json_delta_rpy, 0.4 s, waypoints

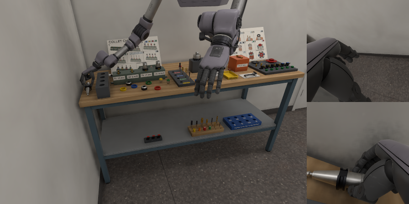R 456 -612 860, 27 6 -96, 62 -78 12, 26, tips 15 27 124, 22 66 125, 5 70 125, -12 42 56, -28 40 51. L 569 255 1085, 0 0 -100, -100 0 0, 96, tips 15 12 123, 26 -105 124, 5 -106 125, -16 -106 122, -40 -102 103. Base. Camera 1134 441 1357, -70 -51 -49, -57 82 -5

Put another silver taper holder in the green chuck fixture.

{"right": {"position": {"x": 11.4, "y": 12.5, "z": 25.3}, "rotation": {"roll": -12.9, "pitch": 9.9, "yaw": -0.9}, "grip": 0.12, "thumb": {"thumb_x": 4.0, "thumb_y": 32.0, "thumb_z": -13.0}, "index": {"index_x": -1.0, "index_y": -16.0, "index_z": -5.0}, "middle": {"middle_x": 0.0, "middle_y": -15.0, "middle_z": -6.0}, "ring": {"ring_x": 0.1, "ring_y": 1.1, "ring_z": -0.4}, "little": {"little_x": 0.1, "little_y": 0.5, "little_z": -0.3}}, "left": {"position": {"x": 0.2, "y": -0.3, "z": 0.1}}, "base": {"forward": -0.1, "left": 0.1, "turn_left": 0.0}}
